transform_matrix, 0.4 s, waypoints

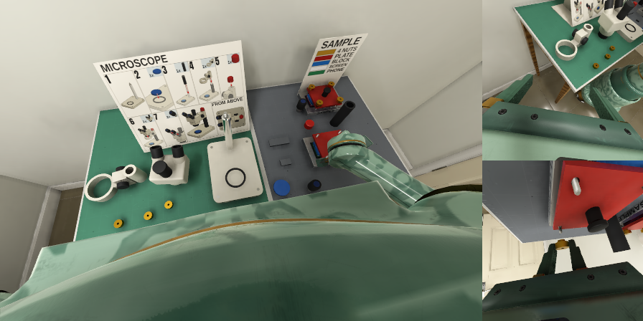R 300 -439 88, 26 -72 -65, 94 33 1, 25. L 201 590 148, 53 -52 -67, -71 -71 -1, 110. Base. Camera 121 -11 575, 39 -8 -92, -19 -98 0
right matrix: -0.207 0.943 0.259 0.300 0.614 0.331 -0.716 -0.439 -0.761 0.011 -0.648 0.088; gripper: 0.025
left matrix: 0.468 -0.706 0.531 0.201 -0.474 -0.708 -0.523 0.590 0.746 -0.007 -0.666 0.148; gripper: 0.110
base: 0.000 0.000 0.000

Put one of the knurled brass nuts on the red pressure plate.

right matrix: -0.208 0.944 0.257 0.300 0.617 0.330 -0.714 -0.439 -0.759 0.010 -0.651 0.084; gripper: 0.015
left matrix: 0.468 -0.706 0.531 0.201 -0.474 -0.708 -0.523 0.590 0.745 -0.007 -0.667 0.148
